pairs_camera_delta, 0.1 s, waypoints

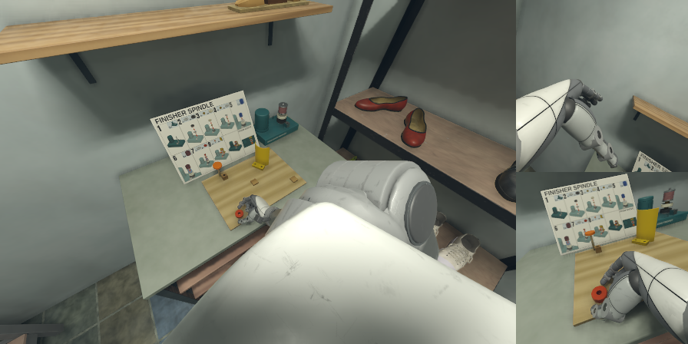R -69 162 705, -71 48 52, -6 -77 63, 28, tips 14 20 134, 16 81 135, 7 47 80, -11 43 71. L -425 -14 157, 8 -42 90, 95 29 5, 104, tips 9 10 133, 25 -112 135, 6 -113 135, -11 -113 131. Base. Head -53 50. Camera 674, 0 -64 -77

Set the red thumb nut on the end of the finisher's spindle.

R: position x=+0 y=+0 z=-1 rotation rx=+0.0 ry=+0.4 rz=+0.6 grip=-1 thumb thumb_x=+0 thumb_y=+2 thumb_z=+0 index index_x=+0 index_y=-2 index_z=+0 middle middle_x=+0 middle_y=+0 middle_z=+0 ring ring_x=+0 ring_y=+0 ring_z=+1 | L: position x=+0 y=+0 z=+0 | base forward=+0 left=+0 turn_left=+0.0 | head pan=+0.6 tilt=-0.5
